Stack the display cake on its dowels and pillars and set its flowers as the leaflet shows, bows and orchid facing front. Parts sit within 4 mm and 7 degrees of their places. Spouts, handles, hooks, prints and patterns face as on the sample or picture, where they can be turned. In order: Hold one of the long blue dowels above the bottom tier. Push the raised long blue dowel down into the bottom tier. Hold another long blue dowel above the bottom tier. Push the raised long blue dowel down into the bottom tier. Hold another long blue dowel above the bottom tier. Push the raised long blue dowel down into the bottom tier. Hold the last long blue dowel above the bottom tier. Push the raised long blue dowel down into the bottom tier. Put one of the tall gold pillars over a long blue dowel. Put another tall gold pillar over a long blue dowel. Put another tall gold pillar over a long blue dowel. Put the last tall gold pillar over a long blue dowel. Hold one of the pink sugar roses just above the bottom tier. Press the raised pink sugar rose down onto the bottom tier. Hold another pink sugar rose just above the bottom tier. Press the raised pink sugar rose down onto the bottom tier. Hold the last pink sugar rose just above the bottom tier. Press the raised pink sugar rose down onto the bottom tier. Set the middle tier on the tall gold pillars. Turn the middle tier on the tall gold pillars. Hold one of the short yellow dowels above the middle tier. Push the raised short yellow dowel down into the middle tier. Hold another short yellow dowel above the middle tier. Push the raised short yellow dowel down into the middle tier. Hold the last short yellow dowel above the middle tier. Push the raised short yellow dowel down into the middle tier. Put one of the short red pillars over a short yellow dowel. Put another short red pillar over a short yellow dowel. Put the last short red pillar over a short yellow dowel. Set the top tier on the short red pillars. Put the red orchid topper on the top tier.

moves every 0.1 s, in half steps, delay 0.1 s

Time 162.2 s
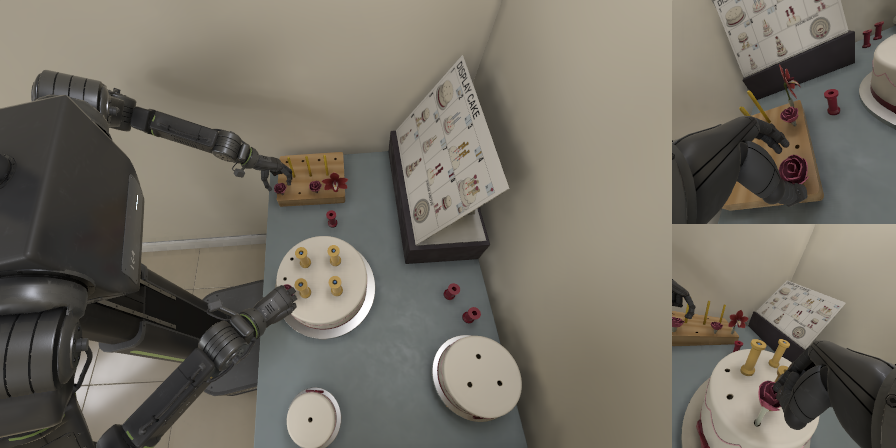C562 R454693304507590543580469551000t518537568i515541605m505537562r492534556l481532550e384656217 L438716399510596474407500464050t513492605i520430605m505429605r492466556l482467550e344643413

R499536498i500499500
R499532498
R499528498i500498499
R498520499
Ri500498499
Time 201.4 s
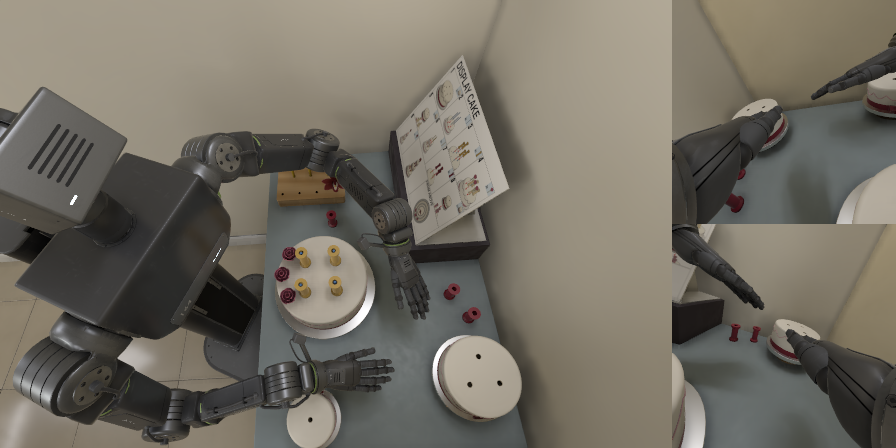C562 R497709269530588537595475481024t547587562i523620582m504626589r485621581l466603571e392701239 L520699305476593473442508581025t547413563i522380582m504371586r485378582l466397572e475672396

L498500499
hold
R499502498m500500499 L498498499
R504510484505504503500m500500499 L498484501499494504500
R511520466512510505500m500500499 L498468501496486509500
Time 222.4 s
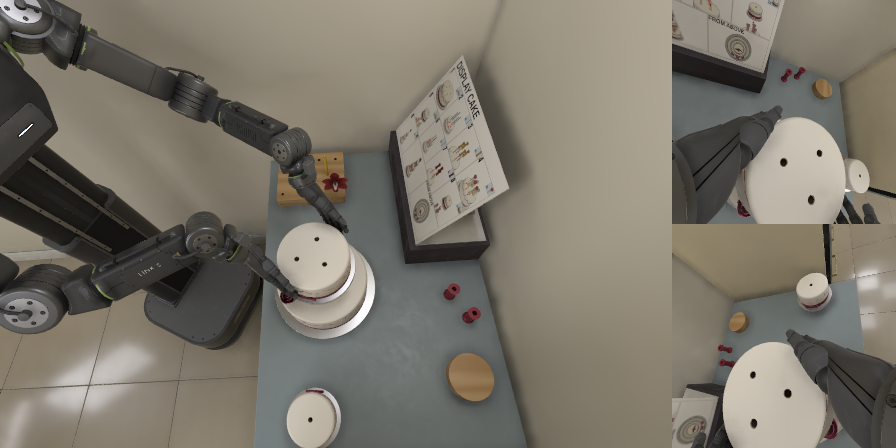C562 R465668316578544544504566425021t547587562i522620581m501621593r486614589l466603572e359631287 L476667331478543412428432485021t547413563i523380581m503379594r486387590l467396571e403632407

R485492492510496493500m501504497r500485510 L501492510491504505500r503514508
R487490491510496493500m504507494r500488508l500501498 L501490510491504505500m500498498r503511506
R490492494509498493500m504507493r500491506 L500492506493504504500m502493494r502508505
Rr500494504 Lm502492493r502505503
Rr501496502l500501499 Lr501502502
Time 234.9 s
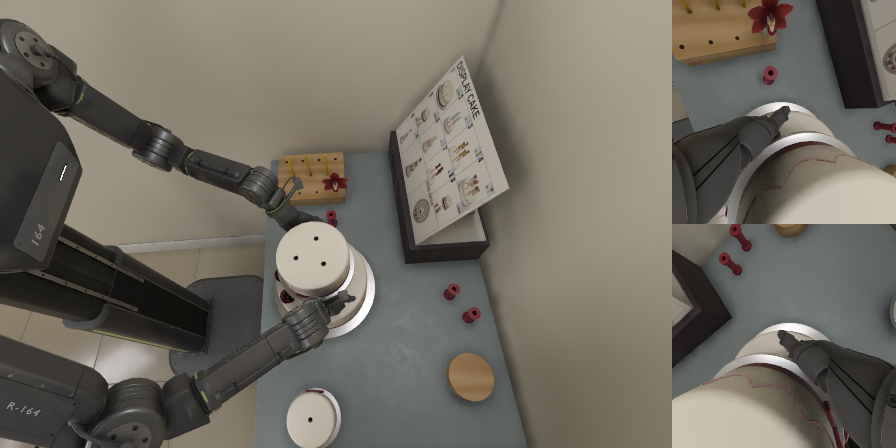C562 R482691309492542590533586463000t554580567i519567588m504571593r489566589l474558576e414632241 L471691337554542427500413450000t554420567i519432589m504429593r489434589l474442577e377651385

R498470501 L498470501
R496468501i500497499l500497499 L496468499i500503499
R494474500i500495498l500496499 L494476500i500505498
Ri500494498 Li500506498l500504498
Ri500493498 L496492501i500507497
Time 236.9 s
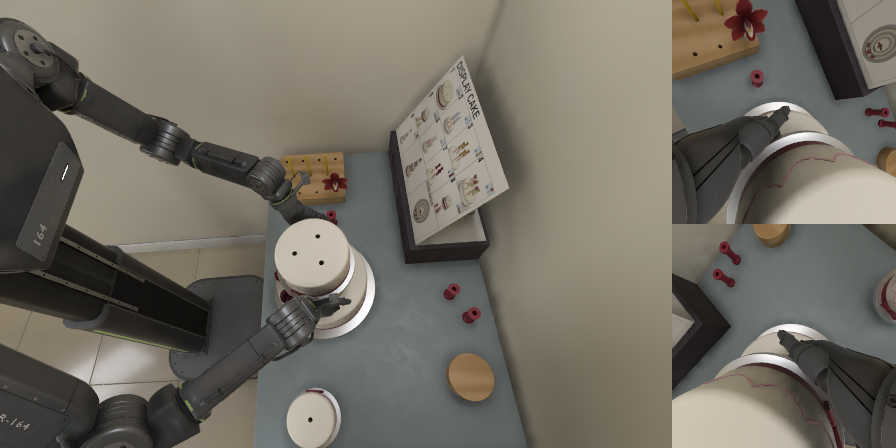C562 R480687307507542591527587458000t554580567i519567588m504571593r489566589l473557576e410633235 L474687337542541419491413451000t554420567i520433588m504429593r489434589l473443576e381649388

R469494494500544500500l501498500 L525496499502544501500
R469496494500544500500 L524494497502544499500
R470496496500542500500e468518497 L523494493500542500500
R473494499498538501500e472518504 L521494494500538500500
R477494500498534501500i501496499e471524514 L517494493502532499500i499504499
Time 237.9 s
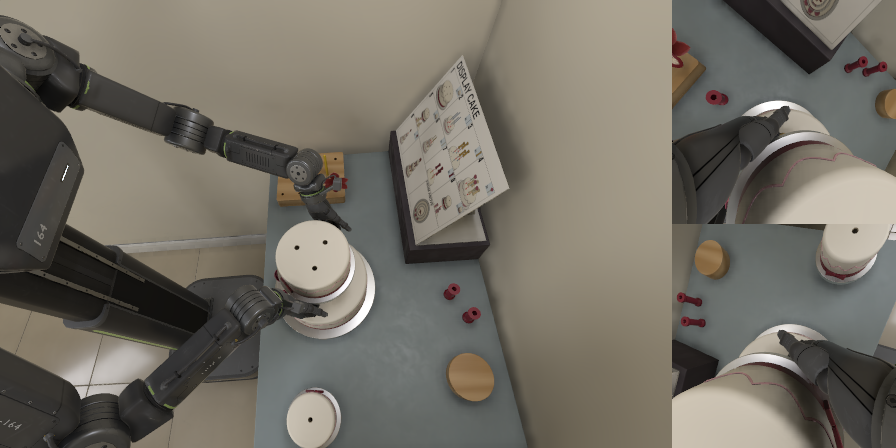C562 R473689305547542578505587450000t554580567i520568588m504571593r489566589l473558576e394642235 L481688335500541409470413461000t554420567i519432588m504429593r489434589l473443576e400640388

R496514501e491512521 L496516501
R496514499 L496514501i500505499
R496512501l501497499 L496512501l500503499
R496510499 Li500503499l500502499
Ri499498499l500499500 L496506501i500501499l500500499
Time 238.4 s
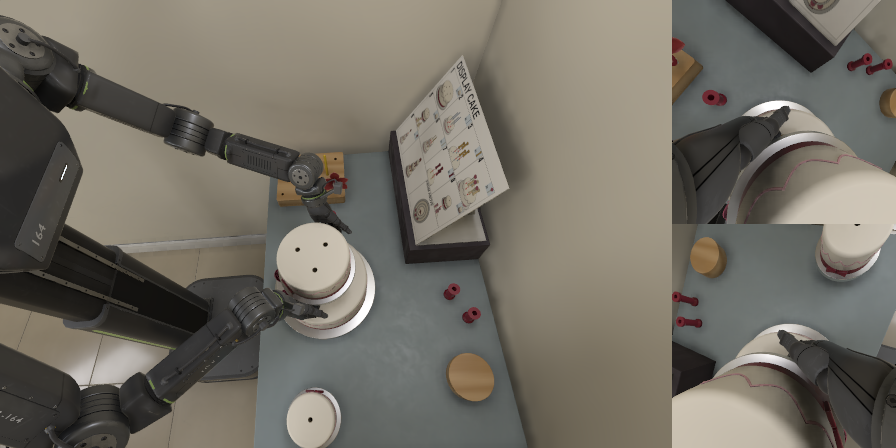C562 R473692306547542578505587450000t554580567i520565587m504571593r489566589l474556575e392644238 L481692335500542409470413460000t554420567i520436588m504429593r489434589l474444576e401640387

Ri499501500l499501501 Li500498500l500498500
Ri500503501l499502501 Li500497501
Ri500503501 Li500497501
Ri500502501
Li500499500
Ri500501500
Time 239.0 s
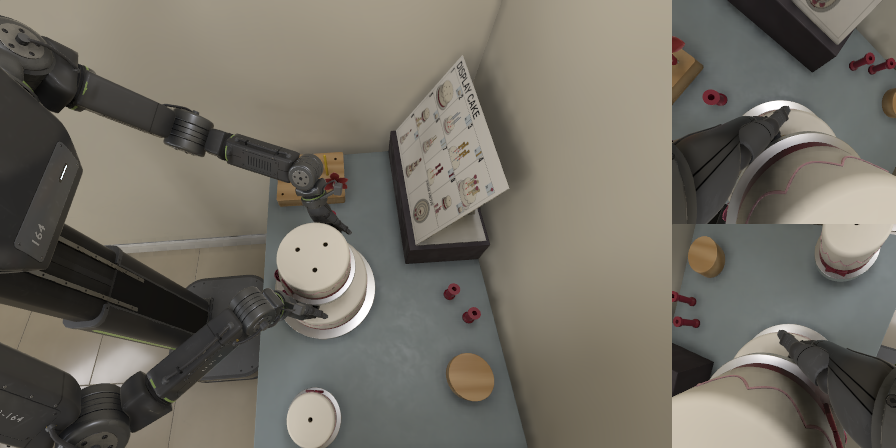C562 R473693305547542577505586450000t554580567i519567588m504571593r489566589l473557576e392644238 L481693335500542409470413460000t554420567i520433588m504429593r489434589l474443576e401640386

hold
L498498501500498500500
R503500497500492500500 L494498502500492500500
R509500493502484499500 L491500505500484500500
R516502491502472499500 L483502507500472500500
R523502492502462499500 L477500508499462498500e453522517
R527502494500456500500 L471500508500456500500
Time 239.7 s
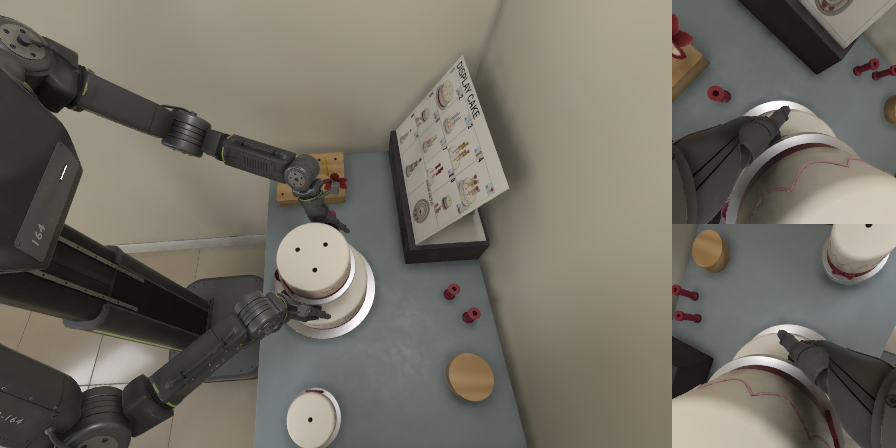C562 R474693305541542581509587451000t554580567i519568588m504571593r489566589l473557576e394643237 L480693335507542410474413457000t554420567i520433588m504429593r489434589l474443576e398642387

R529500498500454500500 L469500507500454500500
R528498504500454500500 L468500503500454500500
R527496509500454500500 L467498501500454500500
R526494511500456500500 L468496497499454498500
R523492514500458500500 L471494494499458498500
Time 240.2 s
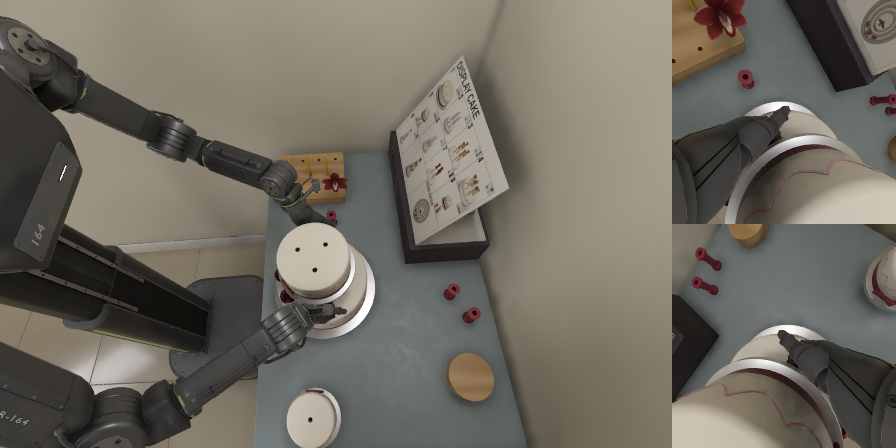C562 R479694305512542590524587457000t554580567i519568588m504571593r489566589l473557576e405637238 L475693337536543417489414451000t554420567i520433588m504429593r489434589l474443576e386647388

R516488512499468498500 L479490493499468498500
R508482508499478498500 L486484496500480500500
R504478505 L493478498
R501472502 L496472499500496500500
R498470501 L498470501
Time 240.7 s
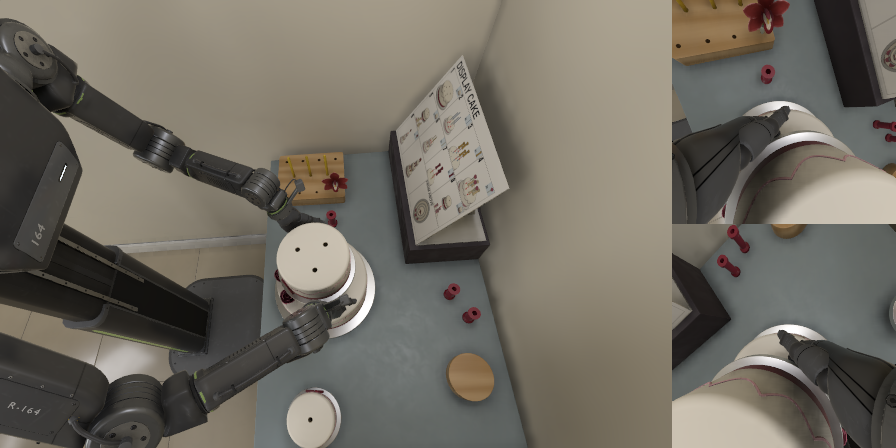C562 R482692307492541591533587463000t554580567i519568588m504571593r489566589l473557576e412634242 L472691336554542427499414450000t554420567i520433588m504429593r489434589l474443576e378651384

R498466501 L498466501l500502500
R496472499498500501500i500496499 L494472502500500500500l500503499
Ri501494499l501497499 Li500505498l500504499
Rl501496499 Li500506498
R496492501i501493498 Li500507498l500505499
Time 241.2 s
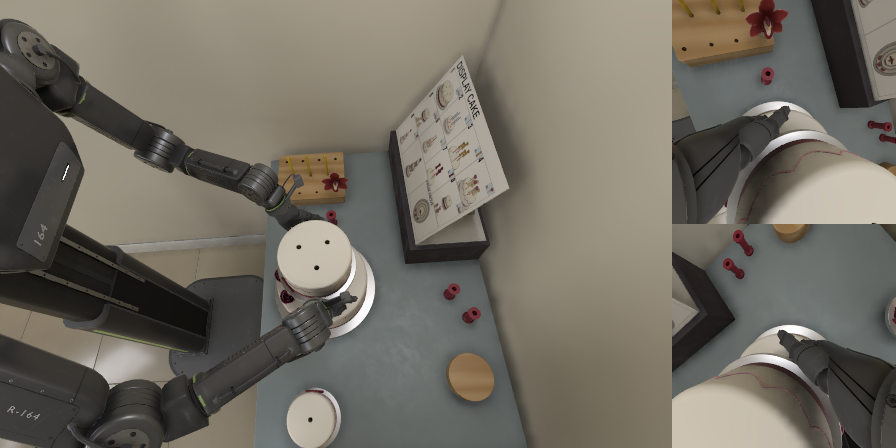C562 R483687307491541591533587463000t554580567i519571589m504571593r489566589l473560577e412633240 L472687336554542427500413450000t554420567i519429589m504429593r489434589l473440577e377651385

Ri500493498l501495499 Li500507498
Ri500493498
Li500506497l501504498
Ri500494498
R496494499l501496498 Li500506498
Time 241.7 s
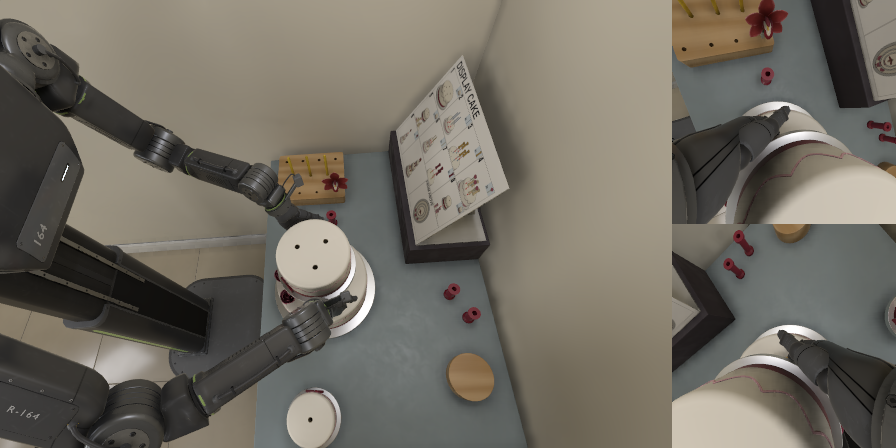C562 R483687308491541591533587463000t554580567i520568589m504571593r489566589l473558577e412633240 L472687336554542427500413450000t554420567i519431588m504429593r489434589l473442577e377651385

Ll501504499
Rl500496498
Li501505499
Ri499495498
L496494501
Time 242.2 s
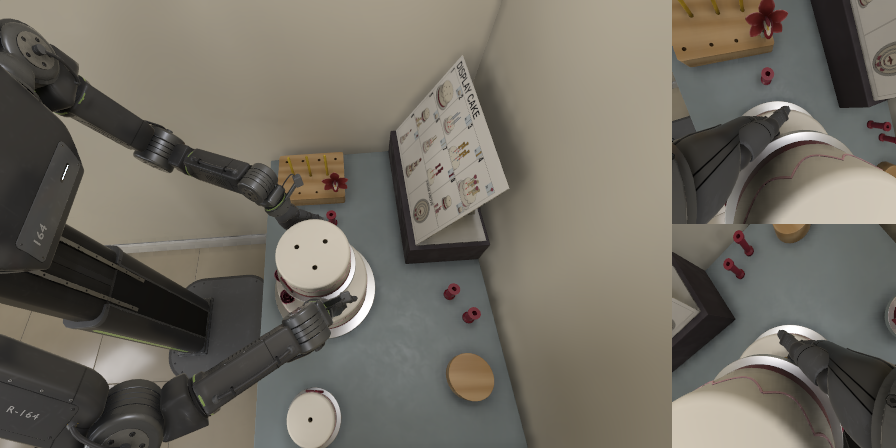C562 R483687308491541591533587464000t554580567i520567588m504571593r489566589l473557576e412633240 L472687336554542427500413450000t554420567i519433588m504429593r489434589l474443576e377651385

R491494498498506499500 L501494502501504502500i500504499
R489494497498512501500i500496498 L502494501501512502500l500502499
R484494494500520500500l501497499 L509496502500520500500e533488520
R481494493500526500500i500496499e481506478 L511496503500526500500
R475498493498534501500 L518496503502534499500i500503499
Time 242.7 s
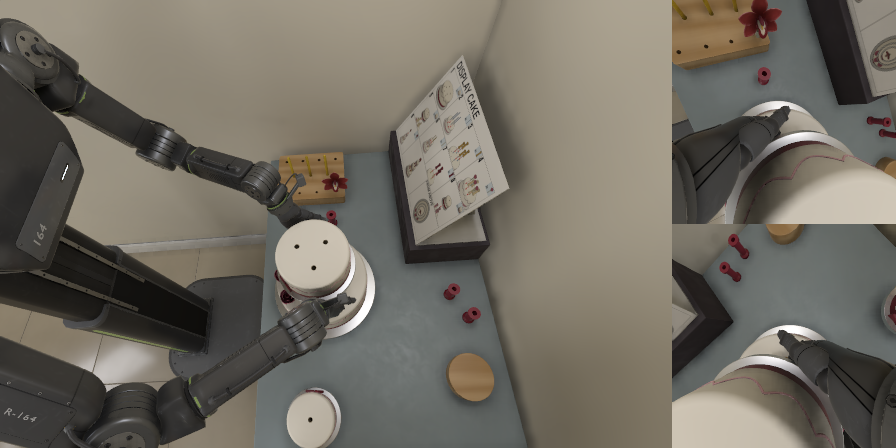C562 R482687307497541591531587462000t554580567i519567587m504571593r489566589l473557576e410634238 L473687336550542424497413450000t554420567i520433588m504429593r489434589l473443576e379650386

R471498494498540501500l501497500 L521496502502540501500
R467498495498544501500i500497499 L523496500502544501500
R467496495498544501500 L525496499501544502500i499504499
R468496497498544501500i501496499 L524496497501544502500
R468496499498542501500i501496499 L522496496502542499500l500503500
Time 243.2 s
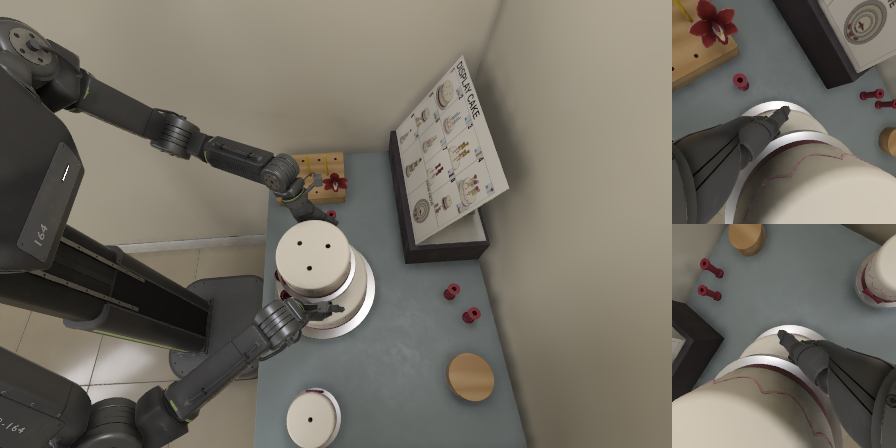C562 R478687305522541588519587454000t554580567i519568588m504571593r489566589l474558577e402637233 L477687336526542413483413453000t554420567i519432588m504429593r489434589l473442576e390646390

R471496500500540500500l500497499 L519494495502538499500
R476496503500534500500i500496499 L515494496502532499500
R480496504500526500500 L509494495502524499500i501504499l501503499
R486496502498518501500 L505494496502516499500
hold
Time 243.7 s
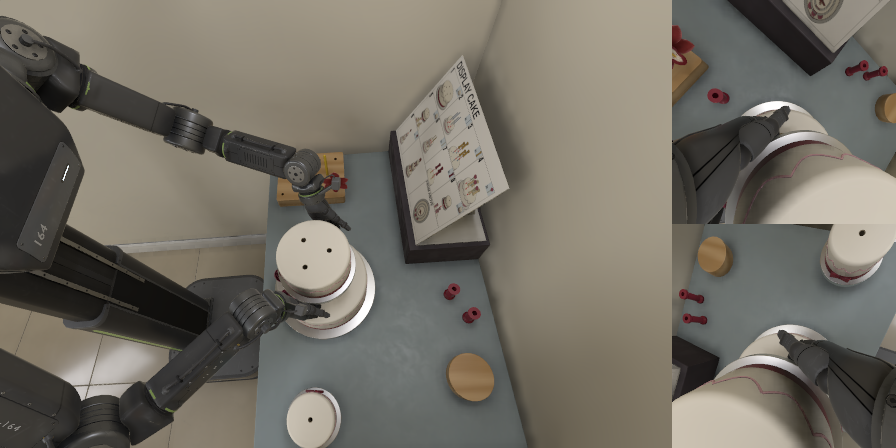C562 R474688305545541579506587451000t554580567i520568588m504571593r489566589l473557577e394642235 L481688334502541409471413460000t554420567i519432588m504429593r489434589l473442577e400640389

hold
Li500505498
hold
hold
Ri499496499
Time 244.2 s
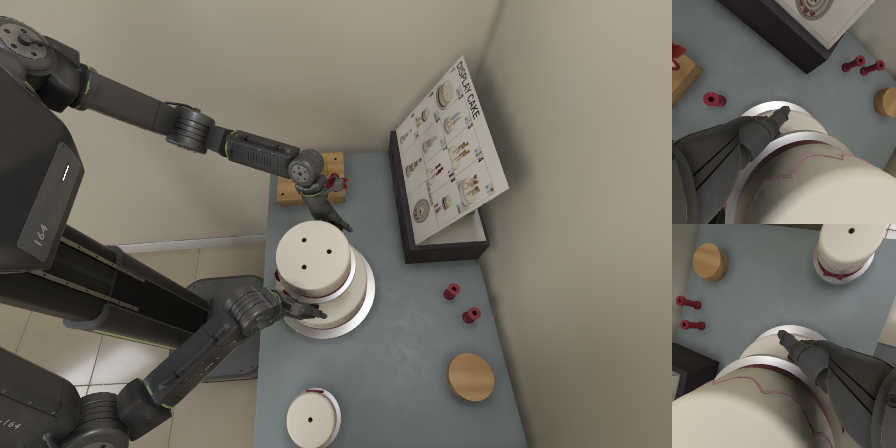C562 R473688305548541577504587451000t554580567i520568588m504571593r489566589l473557577e393643235 L482688334499541409469413461000t554420567i520432588m504429593r489434589l473442577e402640388

Ll501503498
Rl501498498
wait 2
R494502500e496506514 L496502501
R494510502i501495499l500497499e491510519 L496512501l500502500
R494516502e490514524 L497516503
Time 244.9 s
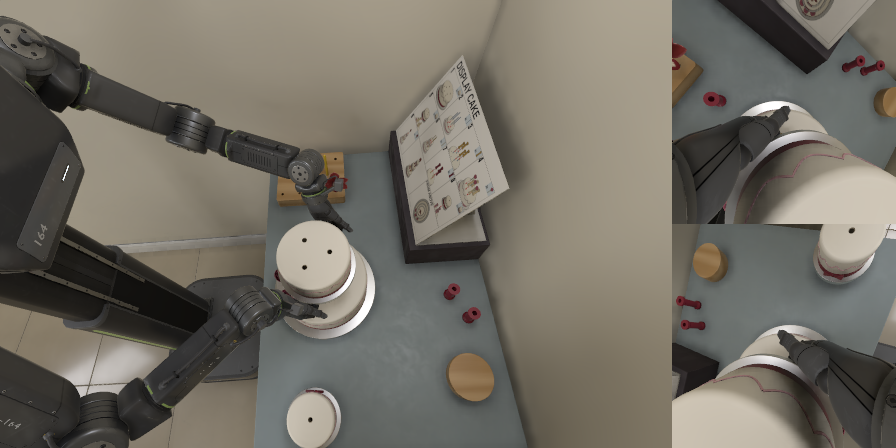C562 R473688305549541577504587451000t554580567i519568588m504571593r489566589l474558576e392643236 L482688334499541409469413461000t554420567i519432588m504429593r489434589l474443576e402640388

R494516502e491512521 L497516503
R496514499 L496514501
R496514499 L496512501i500504499
R496512499l500498500 L496510501502500501500
Ri499499500l500500501 L496506501i500501500l500499500
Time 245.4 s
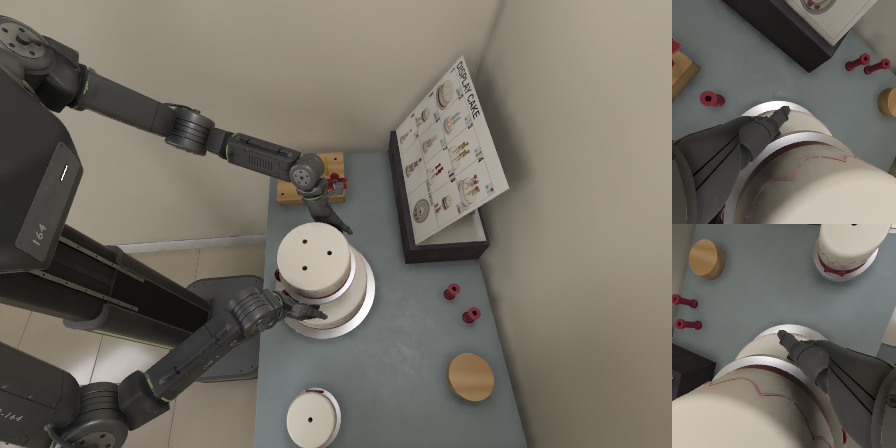C562 R473692305548541577504587451000t554580567i520565588m504571593r489566589l474556575e390645239 L482692334499541409469413461000t554420567i520435587m504429593r489434589l474444576e402639386

Ri500503501l500502501 Li500498501
Ri500504501 Li500496501l500498501
hold
hold
hold
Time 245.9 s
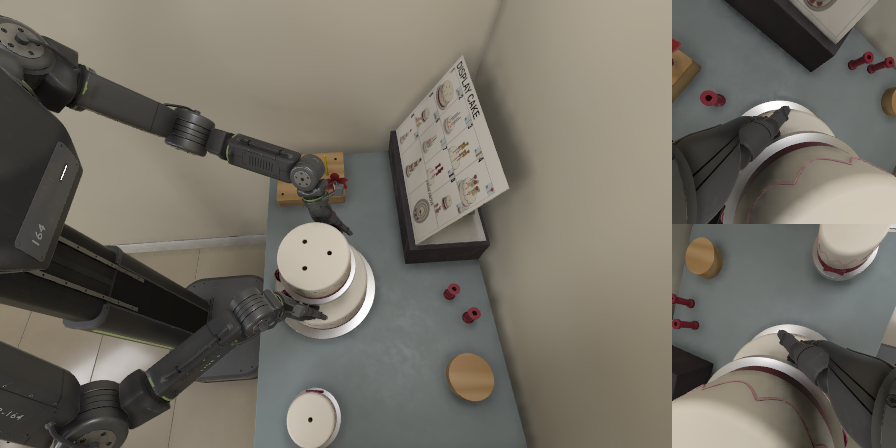C562 R473693305548542577504587450000t554580567i520567588m504571593r489566589l474557576e390646240 L481693334499542409470413460000t554420567i520433588m504429593r489434589l474442577e402639386

hold
R495498491 L501498510
R492498479 L506498521
R486498465 L510498537
R484498459 L512498542
R488498466 L507498533
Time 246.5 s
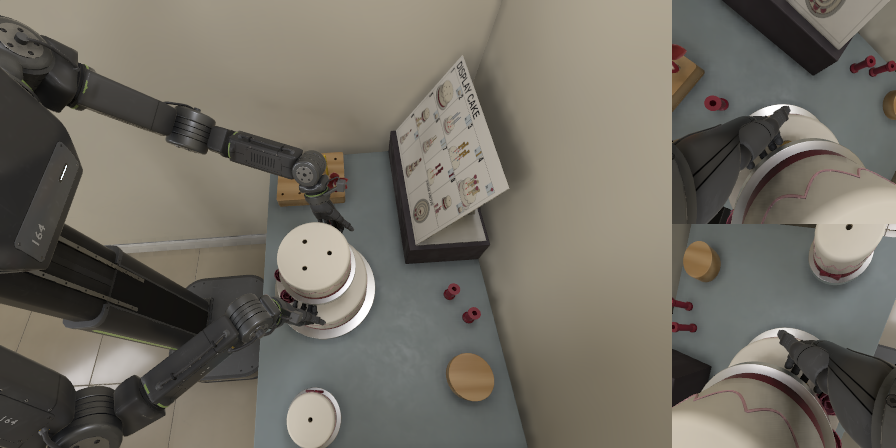C562 R472693302548542577504587450000t554580567i520567588m504571593r489566589l474557576e389645237 L482693337499542409470413460000t554420567i520433588m504429593r489434589l474442577e403639387

hold
hold
hold
hold
R496484493 L501482510
R493470483 L504464520
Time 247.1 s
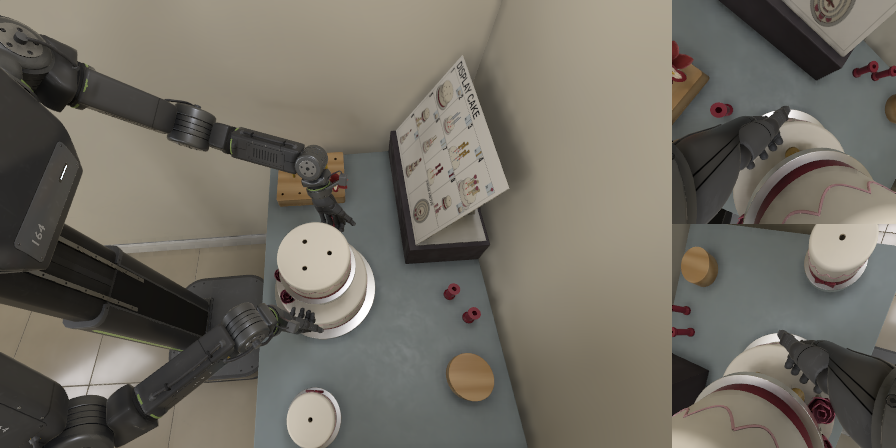C562 R470693298548542577504587450000t554580567i520567588m504571593r489566589l474557576e387644234 L484693341499542409470413460000t554420567i520433588m504429593r489434589l474442577e404638388

R490452474 L504452528501500498500
R487444468 L501454533504502493500
R487442470e497478459 L489462551510502483500
R488450472 L478468569513500473500
R493468483 L465482581517500466500e429508578
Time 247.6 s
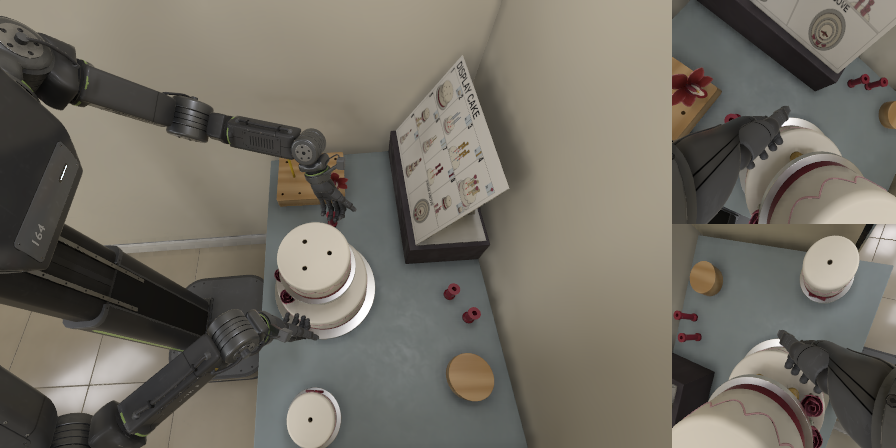C562 R469683292548542577504587450000t554580567i520567588m504571593r489566589l474557576e385641228 L484685349501546411465417457000t554420567i520433588m504429593r489434589l474442577e402637394

L456494581520500461500
R498494501 L453504576522502459500
R498498501 L454508571522502459500
L455508569522500459500
L453508567522500460500
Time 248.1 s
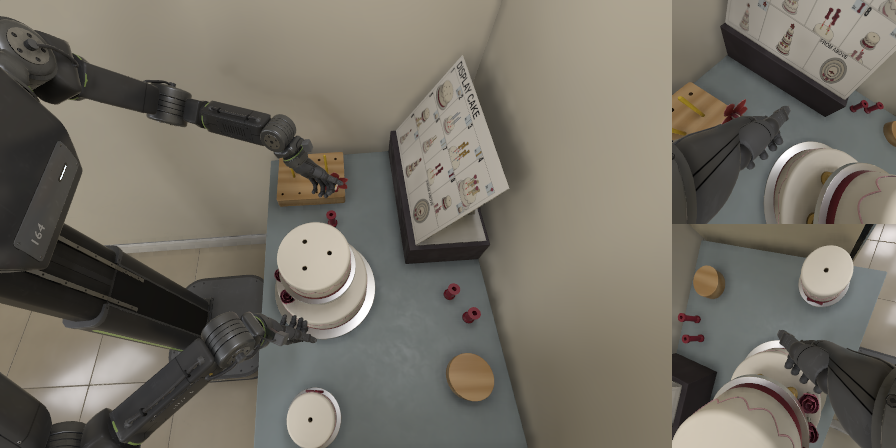C562 R468680291548542577504587450000t554580567i520567588m504571593r489566589l474557576e385639225 L476684366515557419443438446000t554420567i520433588m504429593r489434589l474442577e384639410

L448508573522500460500
L443510577520500461500
L448510573517500466500
L455508561515500473500
L471504537
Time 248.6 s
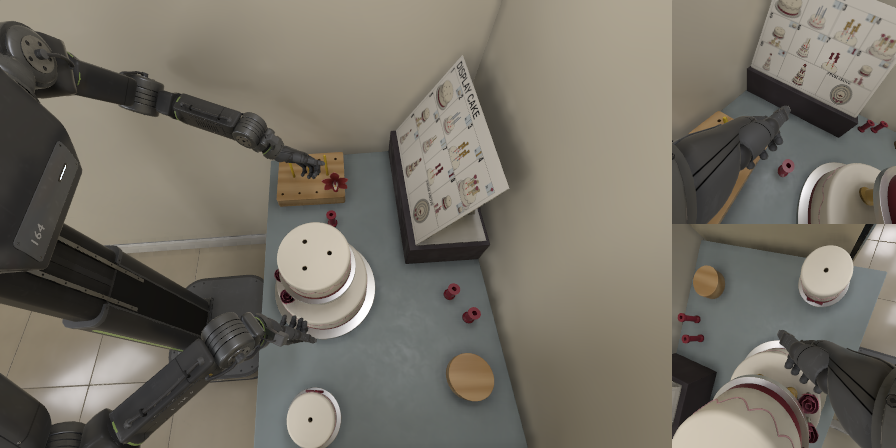C562 R468680290548542577504587450000t554580567i520567588m504571593r489566589l474557576e385639225 L465687382532562429430465438000t554420567i520433588m504429593r489434589l474442577e365637419

L486502516504500493500
hold
hold
hold
hold
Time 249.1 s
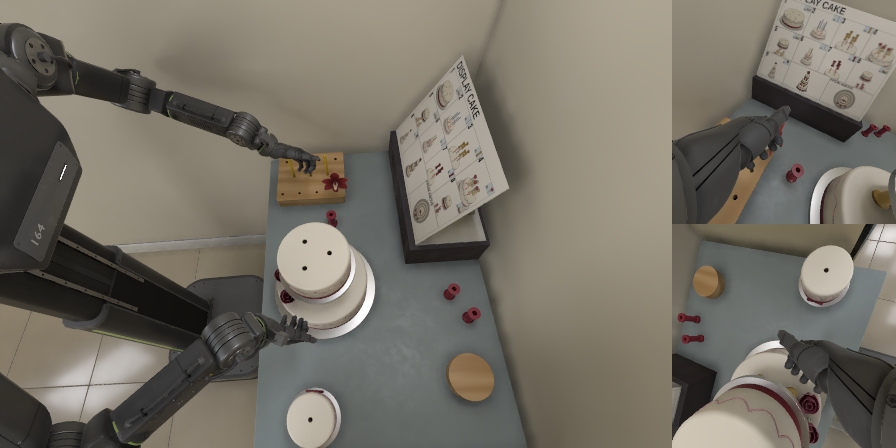C562 R468680290548542577504587450000t554580567i520567588m504571593r489566589l474557576e385639225 L463687385535563430428471437000t554420567i519433588m504429593r489434589l474442577e359636420

Lt506508505i499498505m500504499r500501500
Lt510530520i497491514m500516494r500509497l500503499
Lt497556533i495484515m500527486r501523487l502513494
Lt465573532i494483509m501526477r502528477l506521485
Lt454562518m501517477r503520474l507520478
Lt464536505i498496500m501508485l507511480
